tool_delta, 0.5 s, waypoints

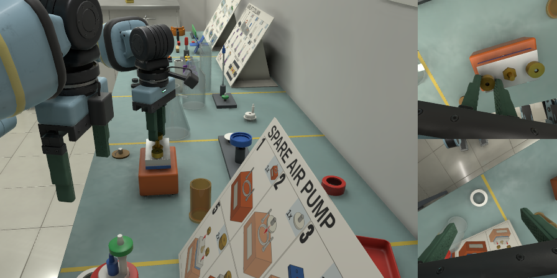R -171 287 469, 0 100 0, 15 0 99, 110. L -114 387 795, 0 100 -1, -39 0 -92, 23. Base. Camera 494, 1 45 89, 100 -2 0

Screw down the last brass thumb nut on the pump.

R500500500 L500500500500500499515
